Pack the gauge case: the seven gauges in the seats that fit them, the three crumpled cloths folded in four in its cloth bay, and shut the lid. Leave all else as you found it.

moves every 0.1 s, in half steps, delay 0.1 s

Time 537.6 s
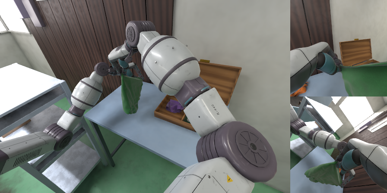C538 R468585403500595532411485543000t518552653i530562655m507565654e545581289 L486621446564576492443541429000t521450654i531437655m504442653e373651359

hold
hold
hold
R500500498
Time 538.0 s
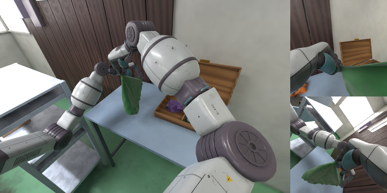C538 R467585403500595532411485543000t518552653i530562655m507565654e545581289 L486621446564576492443541429000t521450654i531437655m504442653e373651359

R497504492500502502500 L501498496505504503500
R494508483501504504500 L501492490509508507500e501492506
R490514471501508508500 L501484482514512512500
R487518463501510510500 L504480473518516516500
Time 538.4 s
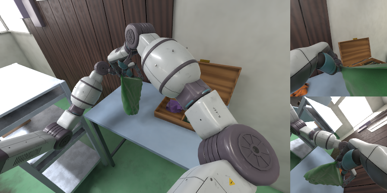C538 R467587401499595532412484545000t518552653i530562655m507565654e546582287 L486621444561579493439541432000t521450654i531437655m504442653e373651359

R486520460501510510500 L504478471521518517500
R486520460501508510500 L504476473521518517500
R486522460501508508500e523518464 L502478473519518518500
R486524460499510510500 L502478473519518518500
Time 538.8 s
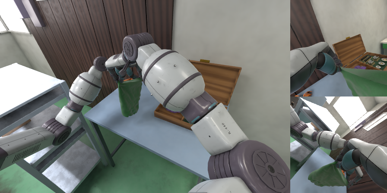C538 R464591393495594534417477551000t518552653i530562655m507565654e550588280 L486616439551586498427542446000t521450654i531437655m504442653e372646363

R486524460499510510500 L502480471519518518500
R486524460501510510500 L502482471519518518500
R487526463501510510500 L502486469519518518500
R487530465501510510500 L500490470519518518500
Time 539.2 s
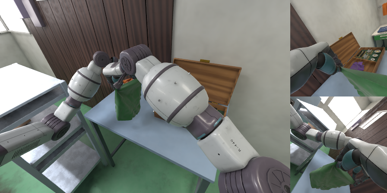C538 R460596384491593535423471557000t518552653i530562655m507565654e555593271 L486613432538592506415538464000t521450654i531437655m504442653e370639368

R487530465501508510500 L498492470519518520500
R487532465501508510500 L498494470519518520500
R487532467501510510500 L498494468519518518500
R487534467501510510500 L498494468519518518500
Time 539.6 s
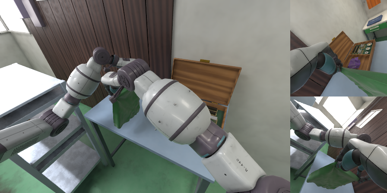C538 R458602378487592537428466561000t518552653i530562655m507565654e557598266 L485611427528595513407531478000t521450654i531437655m504442653e369636370

R487534467501510508500 L496496468519516518500
R487532467501510508500e508524469 L498496470519516518500
R488528473499508508500 L498496474516514514500
R493520481499506506500 L498496482512510511500
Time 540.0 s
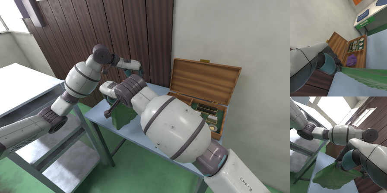C538 R455608371485591539435461566000t518552653i530562655m507565654e559605260 L484611421519595524403521492000t521450654i531437655m504442653e368632372

R496510488 L499500492505506505500
R497502496
hold
L500500502500500500500
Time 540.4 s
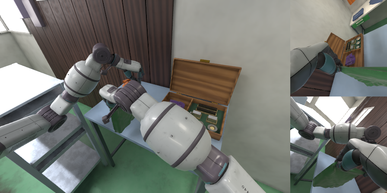C538 R455610369484591539437460567000t518552653i530562655m507565654e560607257 L484610419516595526402518497000t521450654i531437655m504442653e368631373

hold
hold
L502498502
hold
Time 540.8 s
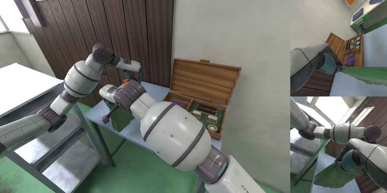C538 R455610369484591539437460567000t518552653i530562655m507565654e560607257 L484610419516595526402518497000t521450654i531437655m504442653e368631373

hold
hold
hold
hold
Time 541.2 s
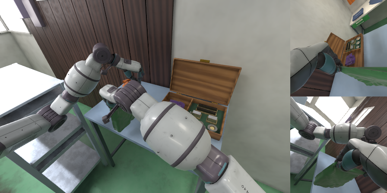C538 R455611369484591539437460567000t518552653i530562655m507565654e560607257 L484610419516595526402518497000t521450654i531437655m504442653e368630373

hold
hold
hold
hold
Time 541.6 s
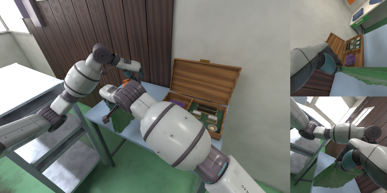C538 R455611369484591539437460567000t518552653i530562655m507565654e560607257 L484610419516595526402518497000t521450654i531437655m504442653e368630373

hold
hold
hold
hold
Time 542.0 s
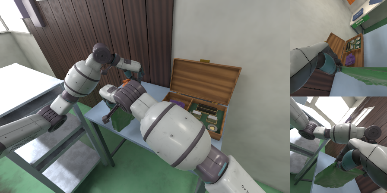C538 R455610369484591539437460567000t518552653i530562655m507565654e560607257 L484610419516595526402518497000t521450654i531437655m504442653e368630373

hold
hold
hold
hold
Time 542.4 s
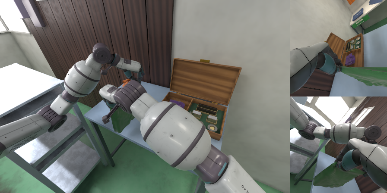C538 R455610369484591539437460567000t518552653i530562655m507565654e560607257 L484610419516595526402518497000t521450654i531437655m504442653e368630373

hold
hold
hold
hold
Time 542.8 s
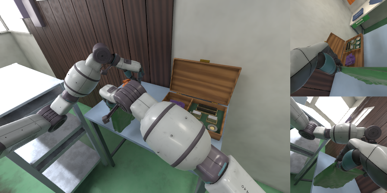C538 R455610369484591539437460567000t518552653i530562655m507565654e560607257 L484610419516595526402518497000t521450654i531437655m504442653e368630373

hold
hold
hold
hold
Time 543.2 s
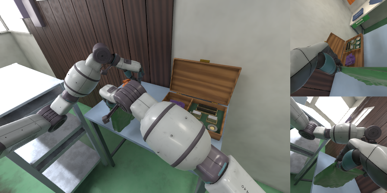C538 R455610369484591539437460567000t518552653i530562655m507565654e560607257 L484610419516595526402518497000t521450654i531437655m504442653e368630373

hold
hold
hold
hold
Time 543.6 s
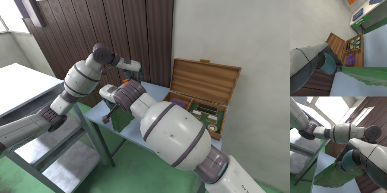C538 R455610369484591539437460567000t518552653i530562655m507565654e560607257 L484610419516595526402518497000t521450654i531437655m504442653e368630373

hold
hold
hold
hold
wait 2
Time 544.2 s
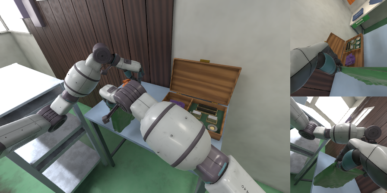C538 R455610369484591539437460567000t518552653i530562655m507565654e560607257 L484610419516595526402518497000t521450654i531437655m504442653e368630373

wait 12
R500510500 L500510500
R500520498 L500520498
R507532495 L507532495
R517536492 L515536490
R524538486 L524538485
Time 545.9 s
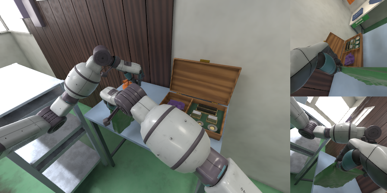C538 R455615369484591538437460567000t518552653i530562655m507565654e560610254 L485615418516595526402518497000t521450654i531437655m504442653e367634371

R530534482 L530534482
R531534479 L534534481
R531532479500502498500 L532534481500500498500
R531532479 L532530481497500496500
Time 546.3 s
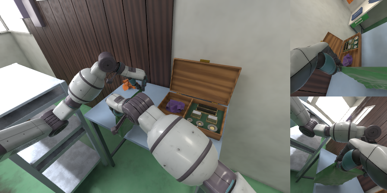C538 R461621366484591539437460567000t518552653i530562655m507565654e562612247 L490621415516595526402518497000t521450654i531437655m504442653e369637370

R531530479497502496500e513494460 L532530481497502496500
R533530479495500497500 L534530481499502496500
R533528479497500496500 L533530479499502496500
R533530479497502496500 L533530479497502496500
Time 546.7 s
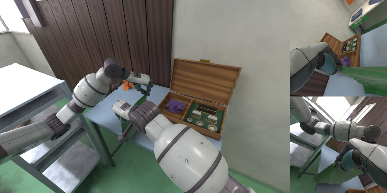C538 R467628362486592538437462568000t518552653i530562655m507565654e564612239 L496627411519595525402520497000t521450654i531437655m504442653e372641367

R531528479497502496500 L534528481497502496500
R533528479495502497500 L532528481497502496500
R533528479495502497500 L533530479499502496500
R533528479497502496500 L533530479499502494500
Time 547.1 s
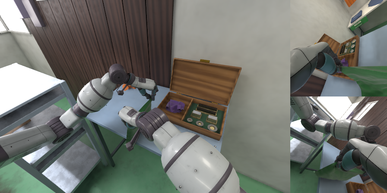C538 R475635357489593536437466569000t518552653i530562655m507565654e566612229 L504634406522595522403523498000t521450654i531437655m504442653e377645363

R533528479497500496500 L533528479
R535528479497500496500 L533528479497500496500
R533526479497502496500 L535526479497502496500
R535526477495502495500 L535528479497502494500
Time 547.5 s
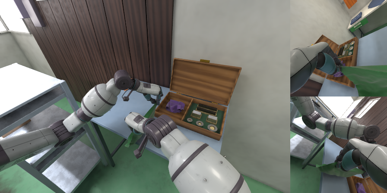C538 R483640353492593535436468570000t518552653i530562655m507565654e567611221 L511640402525595521403525498000t521450654i531437655m504442653e380649360

R533526479 L535524479497502494500
R535526479497502496500 L535526479497502494500
R535526477497502496500e505486465 L536526481
R535526477497502494500 L535528479499502496500
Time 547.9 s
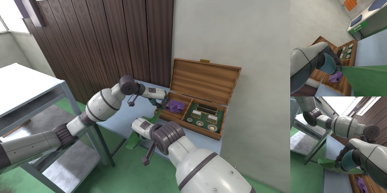C538 R490646348495594533436472571000t518552653i530562655m507565654e568609214 L519646397528594519404529499000t521451654i531437655m504442653e384652356

R533524479497502496500 L533524479497502494500
R528520482497502496500 L526522484
R520514487 L521514489
R509508493498500498500 L511508492
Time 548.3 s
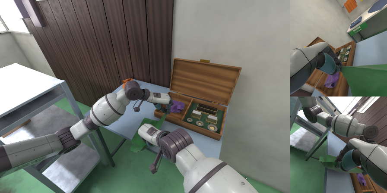C538 R496650344498595532436474572000t518552653i530562655m507565654e568608208 L525650393530594517405531500000t521451654i531437655m504442653e388654353

R504504497
L500500500500500498500
hold
hold
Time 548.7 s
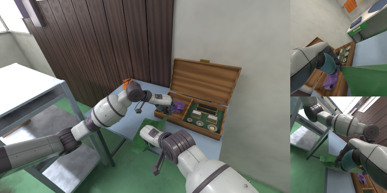C538 R497651343499595531436475572000t518552653i530562655m507565654e568607208 L526651393531594517405532500000t521451654i531437655m504442653e388655353

hold
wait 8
R493502505 L493502505
R483504508 L483504510500502498500
R470508514 L470508518
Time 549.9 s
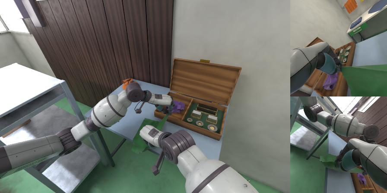C538 R496651344498595531436475572000t518552653i530562655m507565654e568608210 L525651393531594517405532500000t521451654i531437655m504442653e386655353

R462510519 L463510521497502496500
R459512522 L461512524497502496500
R461514522 L461516524497502494500
R462518519 L463518521497502494500
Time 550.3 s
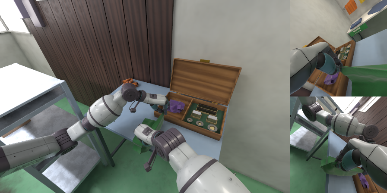C538 R489654348498595531436475573000t518552653i530562655m507565654e567613217 L518653397534593515406534501000t521451654i531437655m504442653e379657353

R464520519 L463522521495502495500
R464522519e489522534 L463522521495502495500
R462524519e489522534 L463524521495502495500
R464526517 L465526521497502494500
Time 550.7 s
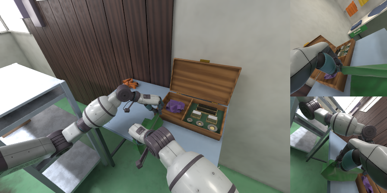C538 R482658352499595531436475573000t518552653i530562655m507565654e564618224 L510657401537592512407538501000t521451654i531437655m504442653e371659352

R466528517 L468528519497502494500
R468528515 L468532519495502493500
R470530514 L468532519495504491500
R470534514 L470534516495504491500
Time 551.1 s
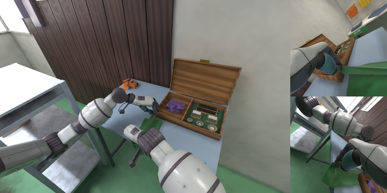C538 R476663355498595531436475573000t518552653i530562655m507565654e562622229 L504662405541591510409541501000t521451654i531437655m504442653e366661350

R472536514 L472536516495504491500
R473536512 L474538516495504491500
R477536511 L476538514495504491500
R483532508 L483532510495502493500
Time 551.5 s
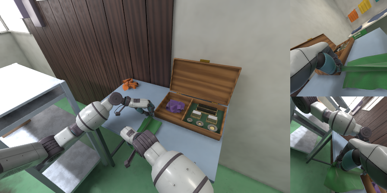C538 R470670358499595531436475573000t518552653i530562655m507565654e558629233 L499670407547588505412547502000t521451654i531437655m504442653e361664347

R489524506 L489524506495502495500
R494514501 L496514503
hold
hold
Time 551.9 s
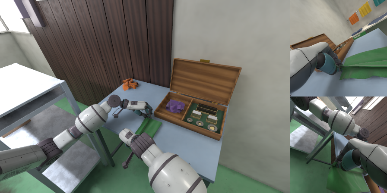C538 R467675359498595531436475573000t518552653i530562655m507565654e556632234 L496675409551586502414551502000t521451654i531437655m504442653e360666345

hold
hold
R498500498 L496502503
R496502499 L490502503
R494502499 L484502504
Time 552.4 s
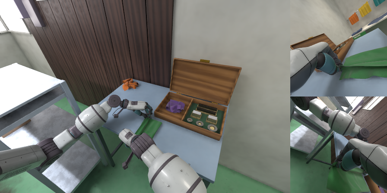C538 R467675359499595531436475572000t518552653i530562655m507565654e556633234 L496675409551586502414551502000t521451654i531437655m504442653e359666345

R494504499 L483502506
R494502497 L481504507
R494504497 L480504505
R494502499 L484504504
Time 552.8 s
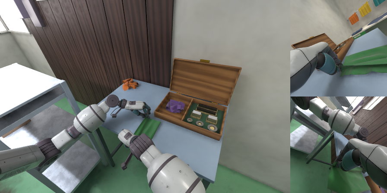C538 R466676359499595531436475572000t518552653i530562655m507565654e555633234 L492675410551586502414551502000t521451654i531437655m504442653e356666345

R494502499 L488504504
hold
hold
hold
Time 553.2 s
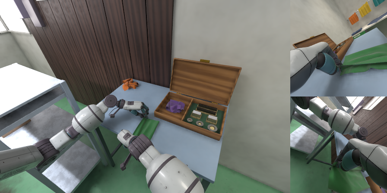C538 R465676359499595531436475572000t518552653i530562655m507565654e555634235 L490676411551586502414551502000t521451654i531437655m504442653e355666345

hold
Rt507531486i498480490m499490495 Lt504468485i498522490m503506496
Rt505513494i499495496m499500498 Lt502485493i499506497m502496499
Rt504492499i499511500m499511500 Lt501506498i499489499m500486500
Rt504484500i499513499m500514500 Lt501514500i500483500m500481502
Rt505481502i499518500m500514501 Lt501516501i500481500m500481502
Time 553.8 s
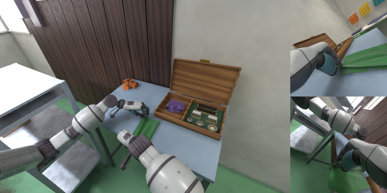C538 R465676359499595531436475573000t517552652i530565654m506569653e555634235 L490676411551586502414551502000t520451652i530435655m506436653e355666345

Rt501487502i500512501m500507501 Lt500511501i500489500m500489501
Rt500496501i500505501m500502501 Lt500503500i500498500m500497500
Rm500499500
hold
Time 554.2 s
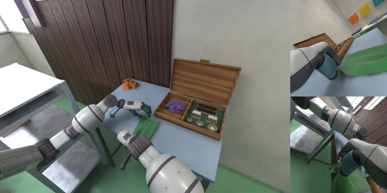C538 R465676359498595531436475573027t522534654i530582655m506582655e555634235 L490676411551586502414551502025t521464653i530418655m506419654e355666345

Ri500499500 Lt500502501
hold
hold
hold
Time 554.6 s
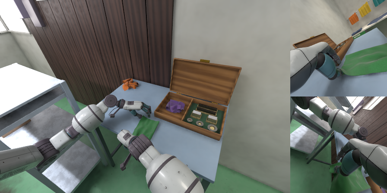C538 R465676359498595531436475573025t522535654i530580655m506581654e555634235 L490676411551586502414551502024t521464653i530419655m506420655e355666345

hold
hold
hold
R494500503 L495500505
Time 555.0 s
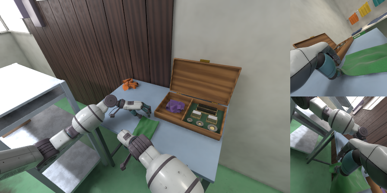C538 R465676359499595531436475573025t522535654i530580655m506581654e555634235 L490676411551586502414551502024t521464653i530420655m506420655e355666345

R487498508 L487498508
R477496511 L480496513t500503500
R474492514 L476492515
R473486512 L476486514t500501500
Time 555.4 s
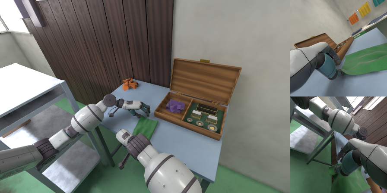C538 R463676360498595531436475573025t522535654i530580655m506581654e554635237 L488675412551586502414551502025t521465654i530420655m506420655e354665345

R477480507 L479478509t500499500
R482474502e499494518 L482472504t500498500
R484470498e502490516 L484468502
R486466498 L486468500
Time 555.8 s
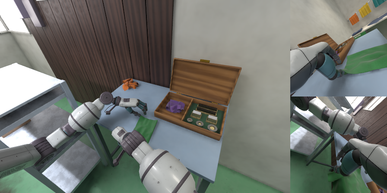C538 R458672362499595531436475573025t522535654i530580655m506581654e552636241 L483671414551586502414551502026t521465653i530420655m506420655e351664346

R487466496 L486468500
R488466498 L486468500
R488466498 L486468500
R490474497 L488474500
